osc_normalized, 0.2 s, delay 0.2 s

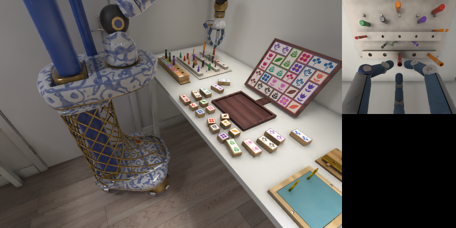R 656 107 920, 0 0 -100, 48 88 0, 28, tips 0 -22 146, 19 11 146, -19 11 146. Base. Camera -57 -796 1312, 31 69 -65, 91 -42 -2

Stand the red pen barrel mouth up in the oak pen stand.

[0.004, 0.002, -0.076, 0.000, 0.000, 0.000, 0.89, 0.000, 0.002, -0.001, -0.008, -0.001, 0.000, 0.008, -0.007, 0.000, 0.000, 0.000, 0.000]
